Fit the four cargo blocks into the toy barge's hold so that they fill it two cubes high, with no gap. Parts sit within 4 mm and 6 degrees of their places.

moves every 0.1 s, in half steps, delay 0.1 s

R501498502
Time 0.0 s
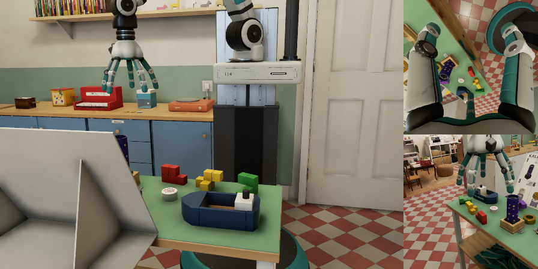C514 R440525522500600500598500480158t500410647i585472647m553573647r447573647l415472647e511401562

Ri502499499l498499499
Ri510497495l490497495
Ri519494489l481494489
Ri518494489l482494489
Ri516495489l484495489
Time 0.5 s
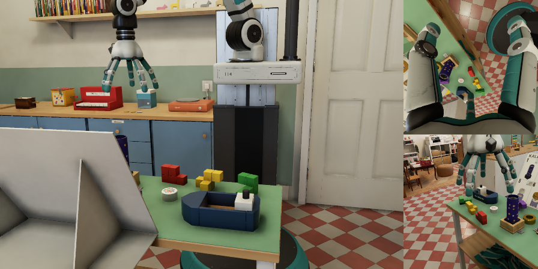C514 R440525522500600500598500480158t500410647i598468640m553573647r447573647l402468640e511401562

Ri512496491l488496491
hold
hold
R503498501
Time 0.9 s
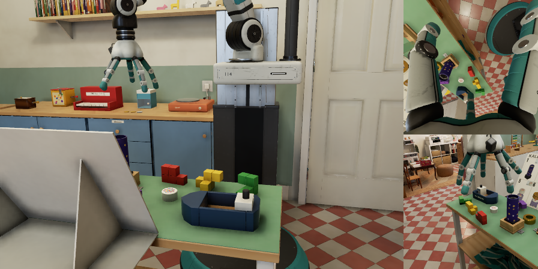C514 R440525522500600500598500480158t500410647i613463629m553573647r447573647l388463629e511401562

R512496492t500504500m498497500r502497500
R523496480t500507500m496494500r504494500
R542518461500498500500t500510500m494492500r506492500
R561546444500496500500t500510500m494492500r506492500
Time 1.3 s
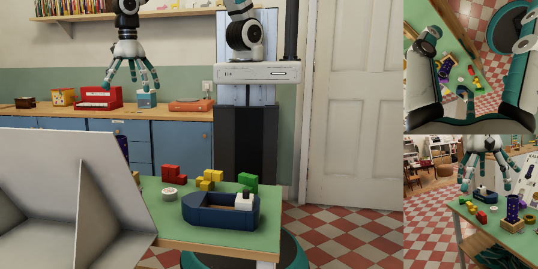C514 R443525519500600500598500480153t500416647i613463629m550568647r450568647l387463629e512401562

R570570435t500509500m494492500r506492500
R572580434500496500500t500507500m494491500r506491500
R570586435t500505500m494491500r506491500
R570592438497498499500t500505500m494491500r506491500
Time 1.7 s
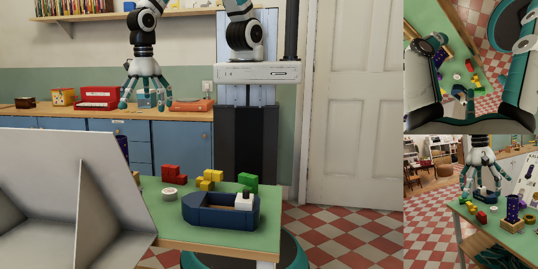C514 R458540504500600501598500483128t500427647i613463629m542558647r458558647l387463629e511404553

R565596442497498499500t500506500m493491500r507491500
R559600448498496501500t500507500m493491500r507491500
R551600453t500508500m493491500r507491500
R543596463497498499500t500508500m493491500r507491500
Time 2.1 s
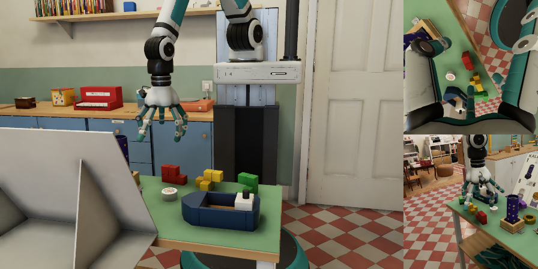C514 R471562492500600501599500485105t500434647i613463629m534547647r466547647l387463629e508413538

R526574478t500508500m494491500r506491500
R512548492t500508500m497496500r503496500
R503520501t500509500m498496500r502496500
Rt500510500
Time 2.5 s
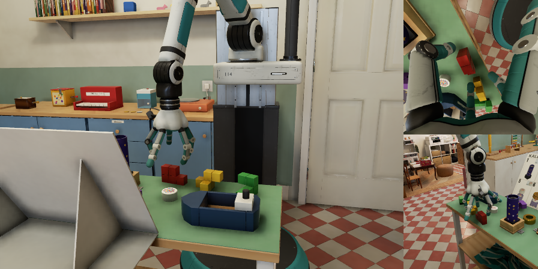C514 R476576487500600500599500485085t500445647i613463629m528539647r472539647l387463629e505423527

R498498501t500505500
Rt500505500
R500502500t500504499i499500501m496496499r504496499l501500501
R500510500i500501500m497497500r503497500l500501500
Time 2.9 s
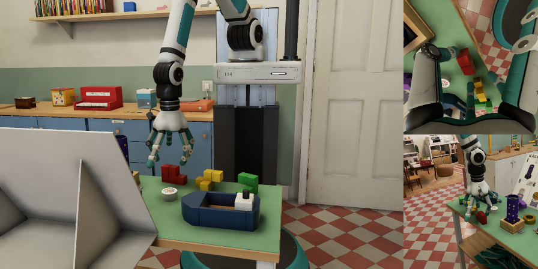C514 R476576487500600500599500485077t500453647i613463629m527537647r473537647l387463629e504424527

R497520499t500506500i500501500m496496500r504496500l500501500
R497526499i500500499m498497500r502497500l500500499
R500526500t500504500
R501514502t500504499i502499498m497495499r503495499l498499498
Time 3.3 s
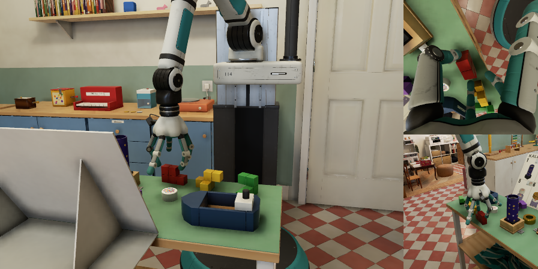C514 R476581487500600500599500485065t500459647i610465632m524533647r476533647l390465632e503427525

Rt500502500i502499498m500499500r500499500l498499498
R499498503
Ri504499496l496499496
hold
Rm500501500r500501500
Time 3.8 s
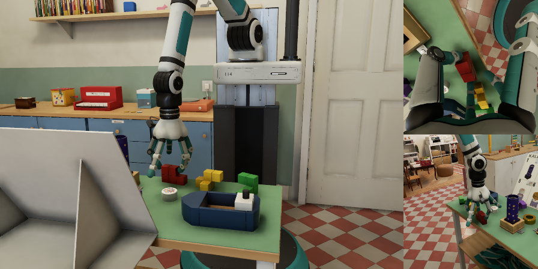C514 R476582487500600500599500485062t500461647i609465633m523532647r477532647l391465633e502428524

Ri502499498l498499498
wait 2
Rt500504500r503497501l497499497
hold
Rr502496501
Rr503496501
Rr503495500
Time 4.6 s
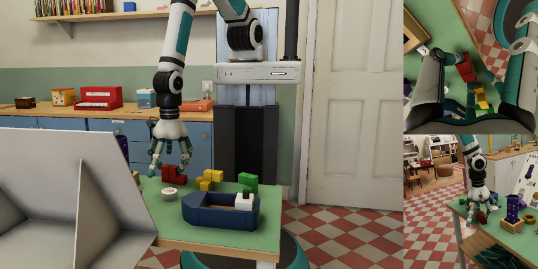C514 R476582487500600500599500485057t500465647i609464633m523532647r479529648l391464632e502428524

Rr503495500
Rr504494499
Rt500502500
Rt500503499
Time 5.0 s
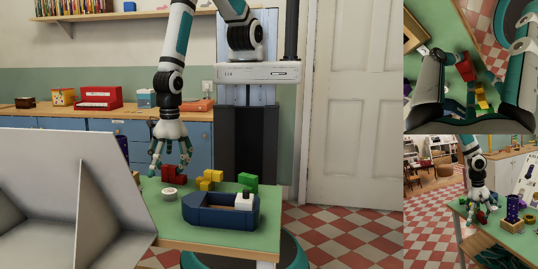C514 R476582487500600500599500485056t500464647i609464632m523532647r481526649l391464632e502428524

R501498502t500505499
Rt500506498
Rt500506498
R499496503
R501484502
R503472498500504500500
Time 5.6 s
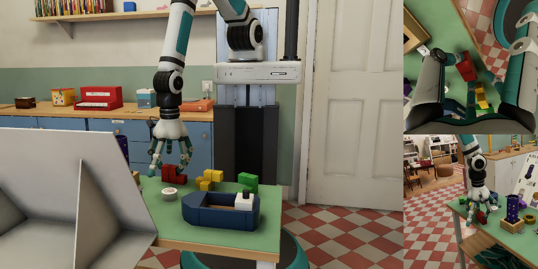C514 R476582487500600500599500485055t500465647i609464632m523532647r482527649l391464632e502428524

R513462480500516500500
R525456458500530500500
R539456432500546500500
R547458415500558500500
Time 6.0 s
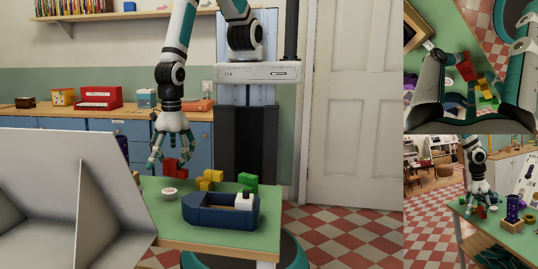C514 R478575482500600500596500474055t500466647i609464632m523532647r482527649l391464632e506424525

R552464404500566500500
R555470400500568500500
R556476402499570498500
R556480402499570498500
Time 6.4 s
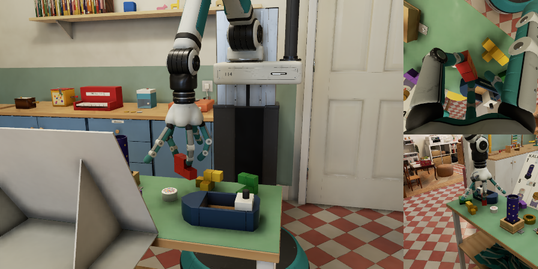C514 R489567462499600500574501433055t500466647i609464632m523532647r482527649l391464632e515424519

R554486403499570498500
R552492404500568500500
R546504416498558501500
R536512434497546499500
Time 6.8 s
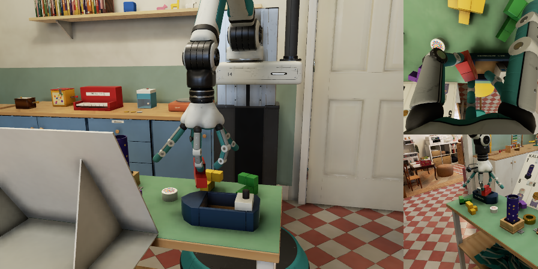C514 R501564440500600501531501405055t500466647i609464632m523532647r482527649l391464632e522432511

R521518463497530499500
R508520483499514498500
R502512496499504498500
hold
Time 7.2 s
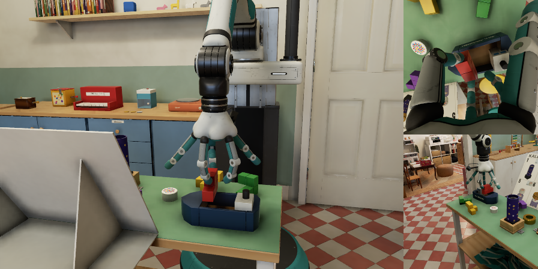C514 R506568430500600501507501400055t500466647i609464632m523532647r482527649l391464632e525439506

R499498503
hold
hold
hold
R497498499497502502500
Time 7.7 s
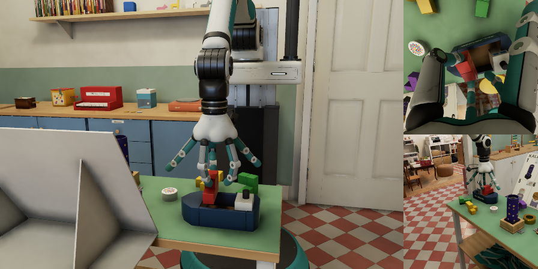C514 R506569430500600500507500400055t500466647i609464632m523532647r482527649l391464632e525440505

R494500499495504503500
R496504500496504500500
R496506500497504499500
R497512499498502501500
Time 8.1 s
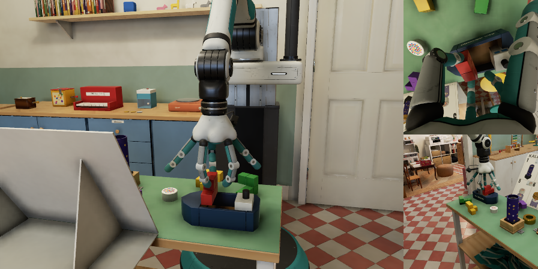C514 R506570430499600498505498400055t500466647i609464632m523532647r482527649l391464632e525439505

R498516501
R499526503
R499532503
R498530504
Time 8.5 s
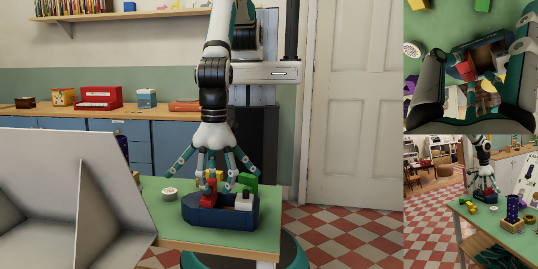C514 R505575429499600497504497400055t500466647i609464632m523532647r482527649l391464632e524442504

R496518505
R498508504
R499502503
hold
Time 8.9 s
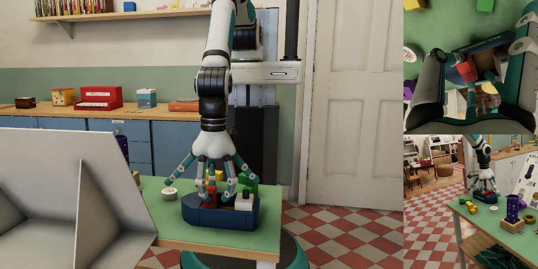C514 R505579430499600497504497400054t500466646i609464632m523532647r482527649l391464632e524445503

hold
Rt500499500i501500499r501496499l499500499
R498500501t500499500r501498500
Ri501500500r500501500l499500500
Rm501501500
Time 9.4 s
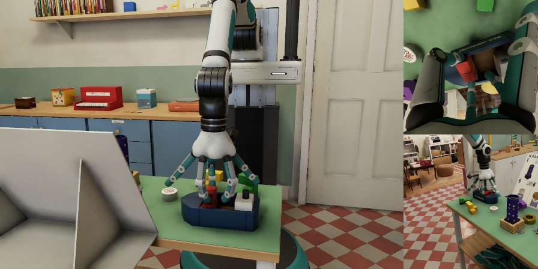C514 R505579430499600497504497400055t500465647i608465633m523532647r482527649l392465633e524445503

Rt500499500r499501500
R499494503i500499500m501502500l500499500
R499480503t500497500i498500502m502503500r498502500l502500502
R499464506500498500500t500494500i501500499m504505500r496505499l499500499
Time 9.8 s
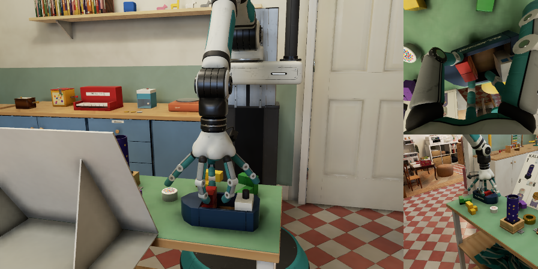C514 R505579430499600497504497400058t500464647i610464632m524533647r482529650l391465632e524445503

R500454514500488500500t500491500i502500498m506507500r493508498l498500498
R502452532500472500500i504499497r492508498l496499497
R501460557503448501500m502503500r494505498
R503472579503428501500r497502499
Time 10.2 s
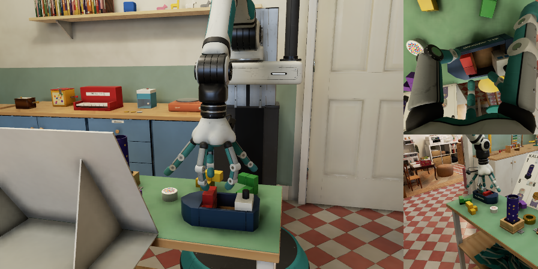C514 R505571433499600497514497401075t500456647i608465633m529539647r476535648l392465633e524437507

R504486590503416501500i502499498m499499500
R504496595503410501500m498498500l499499499
R504506598503408501500
R504512595503410501500m498498500
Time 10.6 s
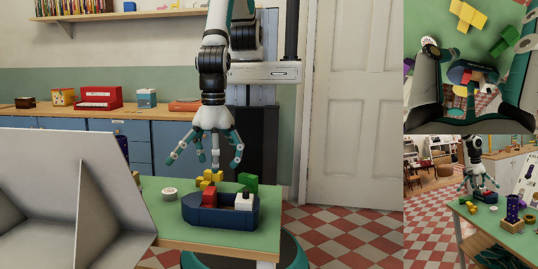C514 R506567451499600498568499426078t500454647i612463629m529539647r473537647l388464630e524426515

R503522586503418501500
R503528572504432500500
R503530548503454501500
R500526526500476500500
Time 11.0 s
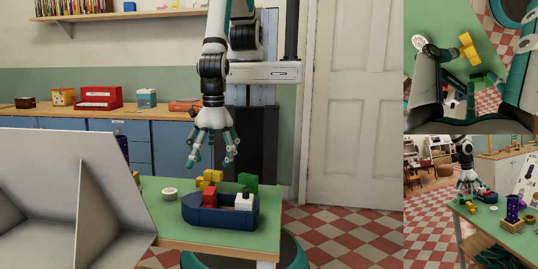C514 R507572469500600499597500478076t500454647i613463629m527538647r473537647l388463629e523421519

R500516512500490500500
R499504506
hold
hold
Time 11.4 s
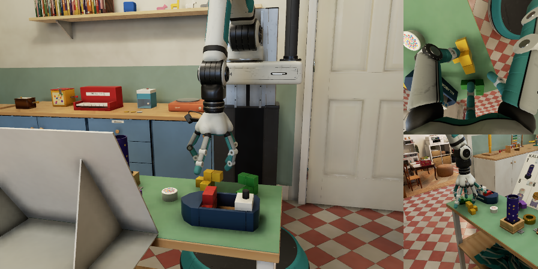C514 R508576472500600500599500489076t500454647i613463629m527537647r473537647l388463629e523423518

R498510501500502500500t500502500m499498500r501498500
R499524498t500505500m497495500r503495500
R499530498
R497526499t500501500m499499500r501499500
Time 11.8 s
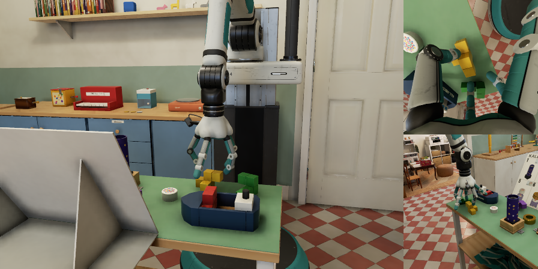C514 R507579472500600500599500488070t500458647i613463629m525535647r475535647l388463629e522425516

R499516503t500506499i499501501m497496499r504496499l501501500
Rt500501500i500500499m499499500r502498500l500500499
Rt500504499i499500500m497496499r503496499l500501500
Rt500499500i501500499m500499500r499500500l498500499
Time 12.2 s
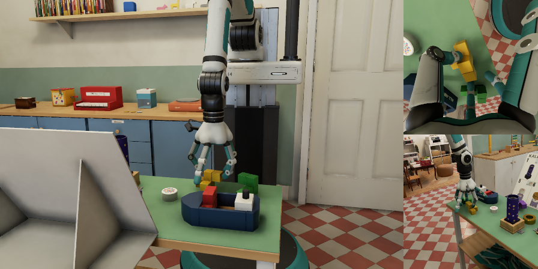C514 R507582472500600500599500488062t500461646i611464630m523532646r477531647l389464630e521428514

Rt500504500m500500501r502496501l499500500
Rm501501500r503497501
Rr503497501
Rr503496501
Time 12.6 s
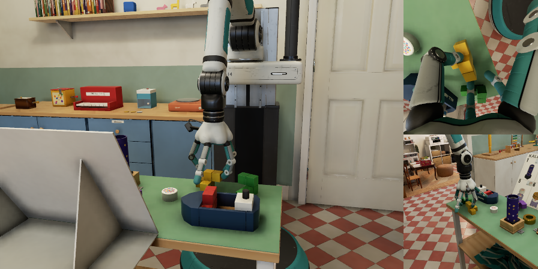C514 R507582472500600500599500488057t500465646i613464629m523531647r479528647l387464629e521428514

Rr503496500
Rt500501501r503495500
Rt500502501r503494499
Rt500503501
Rt500504500
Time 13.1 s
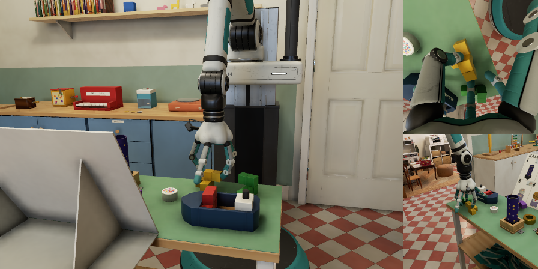C514 R507582472500600500599500488055t500464648i613464629m523532646r482526649l387464629e521428514

Rt500505498
Rt500505497
Rt500504496
hold
R498496501
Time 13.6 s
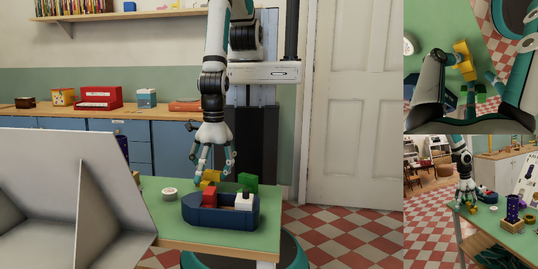C514 R507582472500600500599500488055t500465646i613464629m523532646r481526649l387464629e521428514

R498482501500502500500
R499464498500506500500
R499446484500526500500
R497436469500552500500
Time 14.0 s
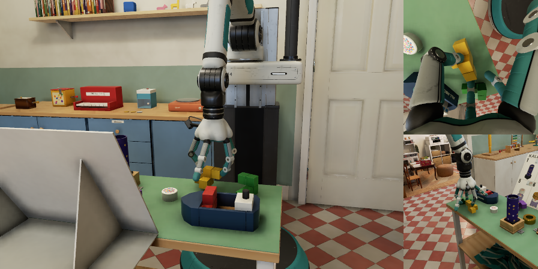C514 R507579472500600500599500486055t500465645i613464629m523532646r481526649l387464629e522425516

R497440454500572500500
R497450447500584500500
R495458444500590500500
R495464444499592498500
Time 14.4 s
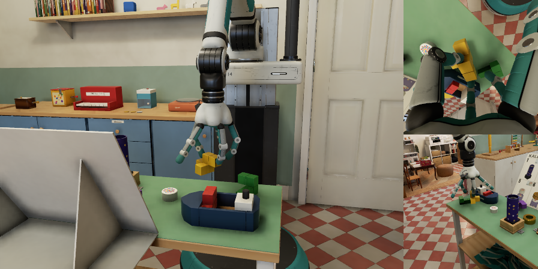C514 R507566462500600500581500441055t500465645i613464629m523532646r481526649l387464629e524421519

R496470446499592498500
R496474446500592500500
R495476444500592500500
R495480444500592500500
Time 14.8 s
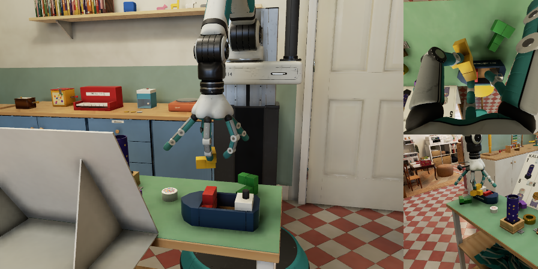C514 R506560450500600500525500403055t500465645i613464629m523532646r481526649l387464629e525423517

R495484444498590501500
R497486444498590501500
R497488444497592499500
R496494446499592498500
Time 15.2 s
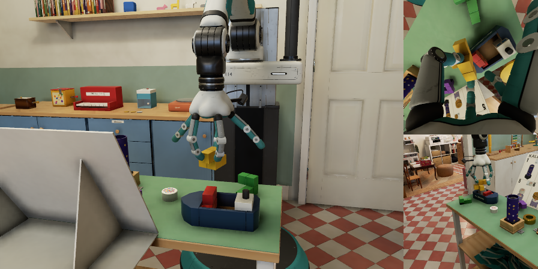C514 R505557437499600500458500409055t500465645i613464629m523532646r481526649l387464629e525428513

R493500445499592498500
R493506445498590501500
R496516450498582501500
R497526459498572501500
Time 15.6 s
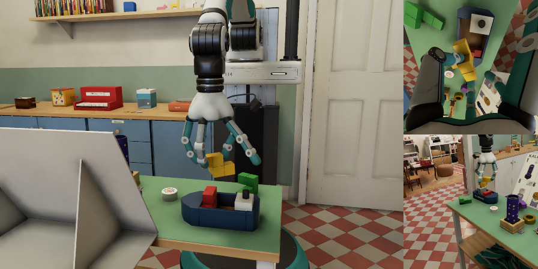C514 R504557425500600500410500456055t500465645i613464629m523532646r481526649l387464629e525437507

R497532473497546499500
R498530489499522498500
R499518498
hold
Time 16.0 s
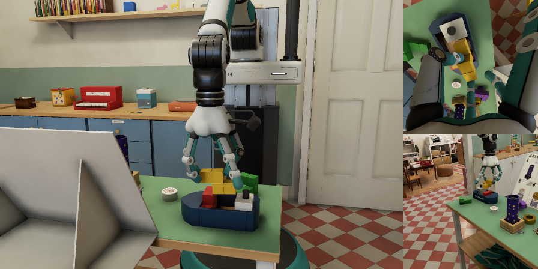C514 R503563418500600500400500492055t500465645i613464629m523532646r481526649l387464629e524446502

hold
hold
R499500503500500504500
R499500503502502506500
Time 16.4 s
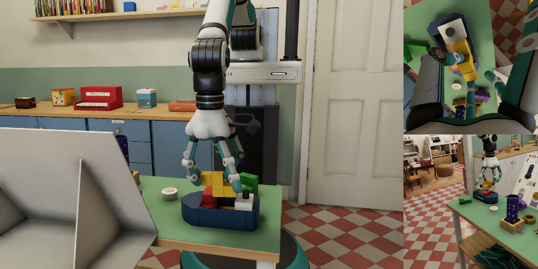C514 R503564418500600500400500492055t500465645i613464629m523532646r481526649l387464629e524446502

R499502503503502508500
R499504503503502508500
R499508503
R499512503
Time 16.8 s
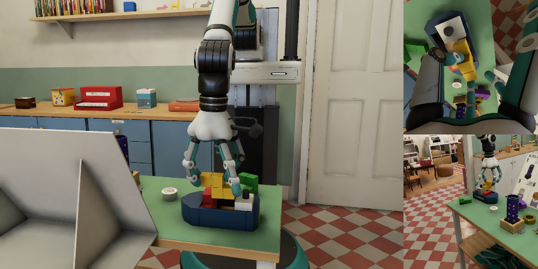C514 R503565418495600502400495493055t500465645i613464629m523532646r481526649l387464629e525447501

R498522504
R498530504
R498536501
R498536501
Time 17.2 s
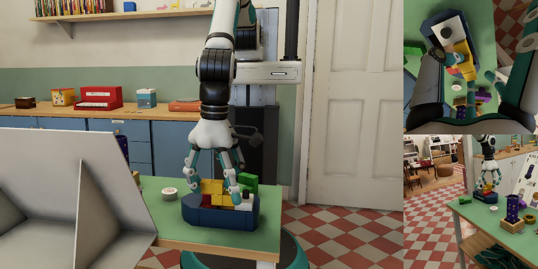C514 R503570419494600502400494493055t500465645i613464629m523532646r481526649l387464629e525450500

R498530501
R497518502
R497508502
hold
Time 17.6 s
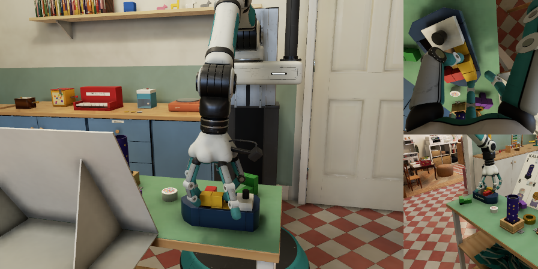C514 R503577418494600502400494493055t500465645i613464629m523532646r481526649l387464629e525455499

hold
R498500501t500500501r502496499
Rr501499500
Rt500500499r500501500
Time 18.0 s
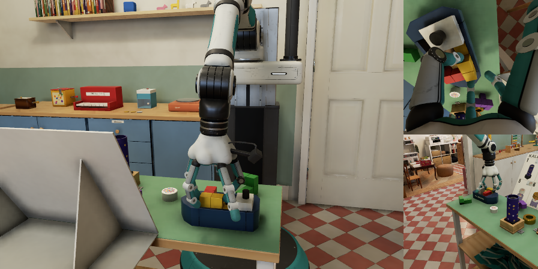C514 R503578418494600502400494493056t500464646i613464629m523532646r482526649l387464629e525455498

Rt500501499m501501500r499501500
R499498503t500500499r499501500
R499496503t500499500m501502500r499501500
R499484503t500497500m502503500r498503500
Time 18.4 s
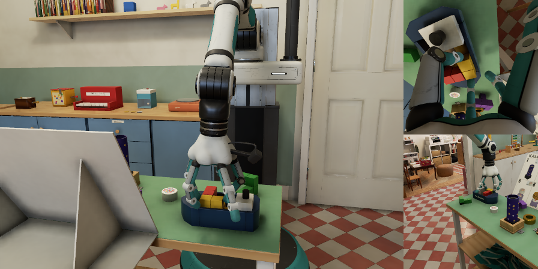C514 R503578418494600502400494493058t500464646i613464629m524532646r481527649l387464629e525456498

R500470504t500494500m503504500r497504499
R507456515500494500500m502503500r496505498
R517452530499484498500t500497501m500501500r496505498
R533458555501470497500t500500501m499499500
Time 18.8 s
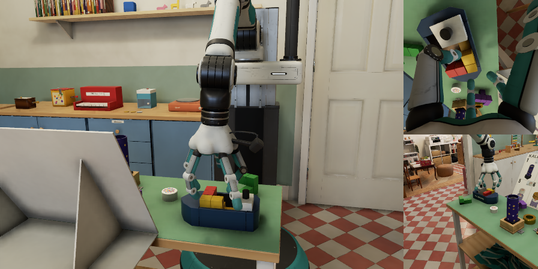C514 R504571420494600501401494490068t500458646i613464629m526536646r478531648l387464629e525451500

R549474580501458497500m499498500
R561486594500448496500m499498500
R564496599501444494500
R564506602502444496500
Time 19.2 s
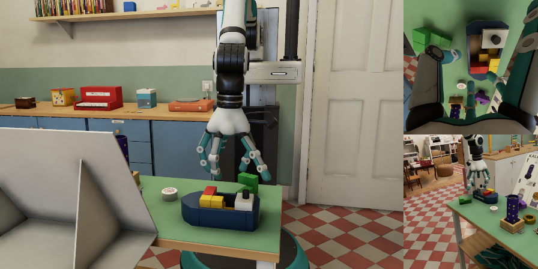C514 R515566437496600499409496458068t500458647i613464629m525534646r476534647l387464629e530434508

R561516598502446496500
R554524587502454496500
R543528570502462496500
R526528548502476496500
